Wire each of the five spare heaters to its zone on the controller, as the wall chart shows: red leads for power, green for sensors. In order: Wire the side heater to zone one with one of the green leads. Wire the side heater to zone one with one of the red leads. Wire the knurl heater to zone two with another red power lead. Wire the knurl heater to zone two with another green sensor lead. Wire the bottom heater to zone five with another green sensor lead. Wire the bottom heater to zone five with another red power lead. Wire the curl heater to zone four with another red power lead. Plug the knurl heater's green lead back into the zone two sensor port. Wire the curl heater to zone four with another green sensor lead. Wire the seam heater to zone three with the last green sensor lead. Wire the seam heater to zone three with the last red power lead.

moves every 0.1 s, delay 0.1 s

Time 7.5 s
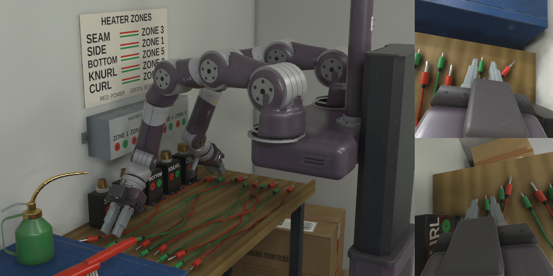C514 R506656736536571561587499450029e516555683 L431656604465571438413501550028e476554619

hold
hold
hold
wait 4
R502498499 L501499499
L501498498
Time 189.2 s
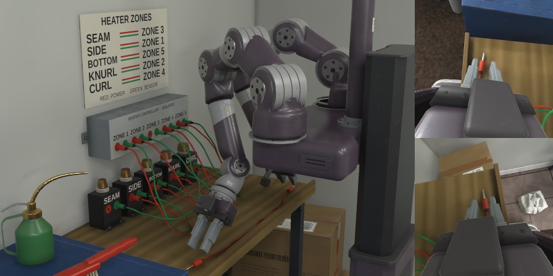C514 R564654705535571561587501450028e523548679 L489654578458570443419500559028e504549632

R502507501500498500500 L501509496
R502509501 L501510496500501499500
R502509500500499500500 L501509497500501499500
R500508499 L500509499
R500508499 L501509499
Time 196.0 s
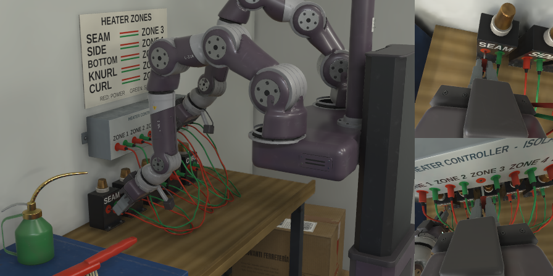C514 R465606675440572536551500586012e528502652 L432649630440572534550501587012e475539607

L489498508
L490498508
L490497508
L491497506501501502500
hold
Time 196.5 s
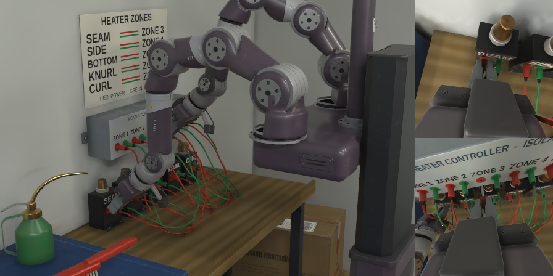C514 R465606675440571536551500586012e527503652 L428649632440572534550500587012e474539607

hold
L496497504
hold
L499498502501500501500
L502498501500500500500
L503498500
hold
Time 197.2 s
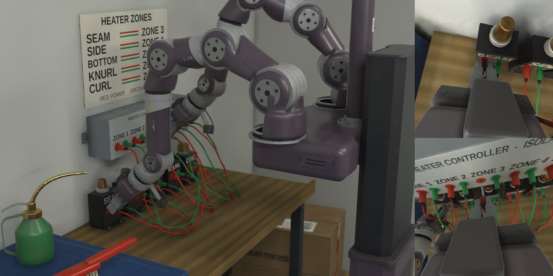C514 R464607675440572536551500586012e527502652 L428649632440572534550501587011e474539607

hold
R499498501499500500500 L502499501500501500517
R496497503
R494498504 L502498501
R493499505 L502498500
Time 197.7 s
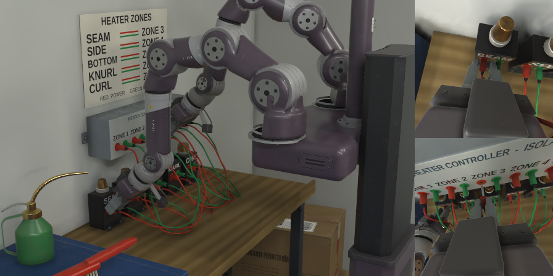C514 R463606676440572535551501586012e527503653 L429649633440572534550501586028e474539607

R491499506 L502498499
R489499507 L502498499
R490499506501500501500 L503498499
R491498506 L503498499
R491498505
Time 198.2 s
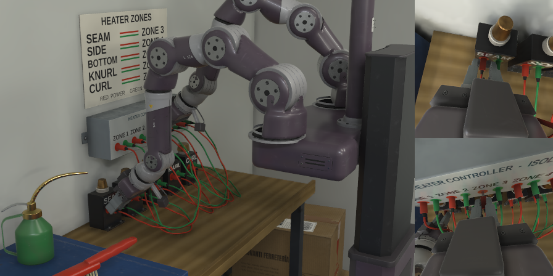C514 R457606679440572535551500586013e525505654 L430648632440572535550500586028e474538607

R491498505 L501498500
R493498504
R495497503
hold
hold
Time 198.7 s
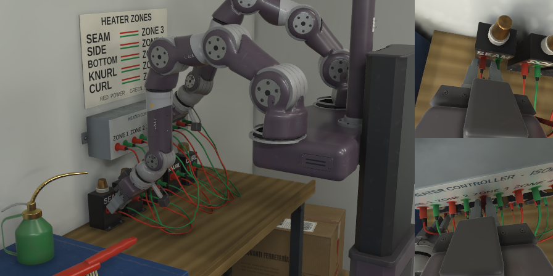C514 R456606680440572535551500586013e525505655 L430648632440572535550500586028e474538607

R500498500500500501500
R502499499
R502499499500500500500
hold
L502498499
hold
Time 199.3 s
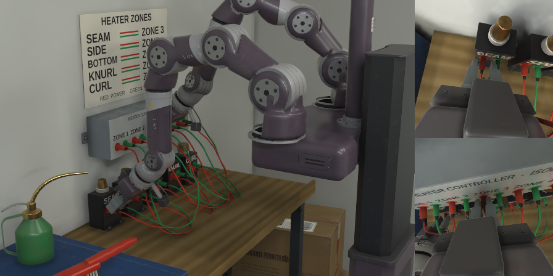C514 R456606680440572535551500586013e525505655 L430648632440572535550500586028e474538607

R502499499499500500515
hold
L502498499
R502498499 L506495497
R505497498 L511491493
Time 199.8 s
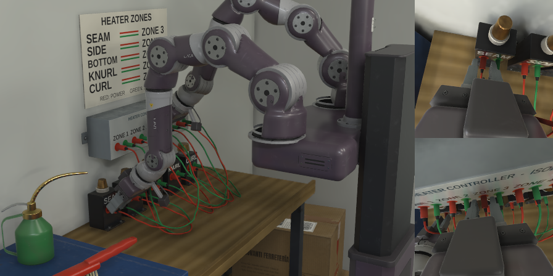C514 R456606680440572535551501586028e525505655 L430647631440572535550500586028e475537606

R511493495 L516487485
R517488493501501500500 L520485477500499501500
R527485491501505501500 L523484471501497501500
R536486490501509501500 L526485468501494500500
R545486492501511501500 L532485467500490500500
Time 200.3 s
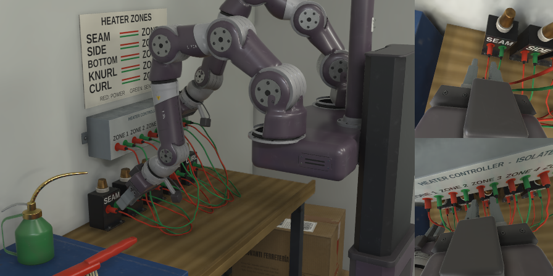C514 R467600676442571539557500582028e532498651 L441640619438572533547500588028e476529601

R551486495501512501522 L537483467500486501500
R553485499500510500500e523480491 L540482468500484501500e515491512
R553485502500508500500 L539481469499484501522
R551486505500506500500 L527476472499490501500
R547487506501504499500e533485501 L514471476500496500500
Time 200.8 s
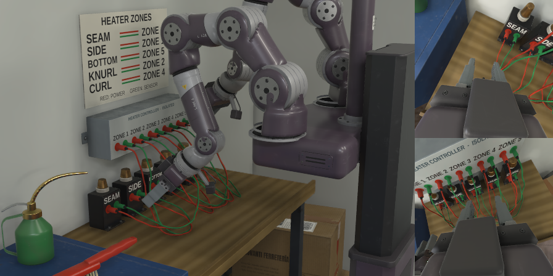C514 R497592675448571549569501572050e546486647 L461627601432571517524500597050e484522603

R535489504e529489502 L503475483500500500500
R522493502500502500500e521494501 L497482490500503500500
R510497502e510497501 L496490496
Re503499500
hold
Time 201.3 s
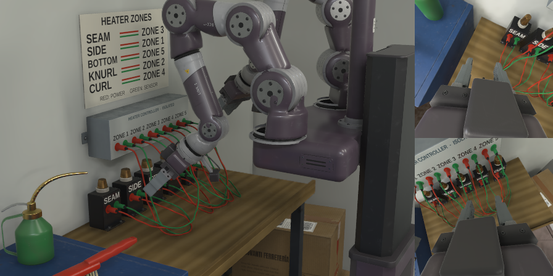C514 R505590676450571550571501571050e555483647 L460621597432571518526500597050e484513594

hold
hold
R502499499
hold
hold
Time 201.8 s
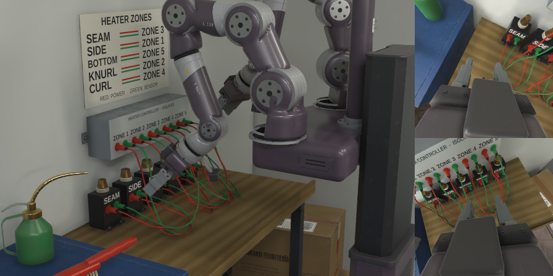C514 R505590676450571550571501571050e555483647 L460621597432571518526500597050e484513594

hold
hold
hold
hold
hold
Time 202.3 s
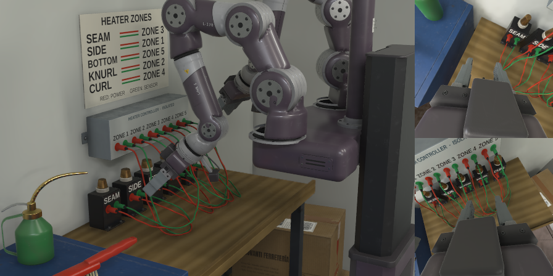C514 R505590676450571550571501571050e555483647 L460621597432571518526500597050e484513594

hold
hold
hold
hold
hold
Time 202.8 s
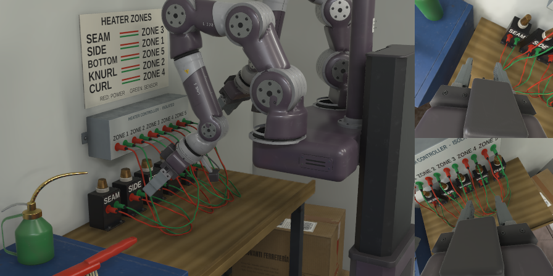C514 R505590676450571550571501571050e555483647 L460621597432571518526500597050e484513594

done
